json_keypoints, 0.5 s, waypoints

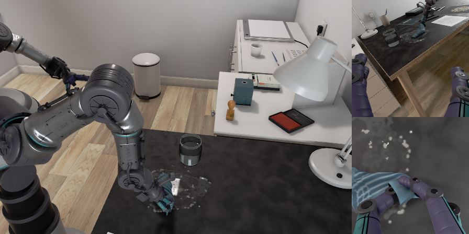R 239 -389 796, 46 -27 -85, -51 -86 0, 0, tips 0 -9 94, 8 -7 94, -8 9 94. L 331 130 913, -4 -98 -17, -93 9 -35, 83, tips 0 50 96, 8 -49 97, -8 -49 97. Camera -118 -731 1425, 61 54 -58, 67 -75 0
{"right": {"points": [184.6, -357.5, 897.9, 244.5, -380.8, 796.1, 234.3, -398.0, 796.0], "thumb": [0.0, -8.9, 93.9], "index": [7.6, -6.6, 94.3], "middle": [-7.6, 8.8, 93.8]}, "left": {"points": [335.4, 248.4, 933.1, 282.9, 135.1, 894.7, 379.2, 125.3, 930.5], "thumb": [0.0, 50.0, 96.0], "index": [7.6, -49.4, 96.7], "middle": [-7.6, -49.4, 96.7]}}

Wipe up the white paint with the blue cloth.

{"right": {"points": [196.7, -376.0, 897.5, 256.6, -399.4, 795.7, 246.4, -416.6, 795.6], "thumb": [0.0, 1.1, 88.6], "index": [7.6, -14.8, 89.5], "middle": [-7.6, 9.1, 93.6]}}
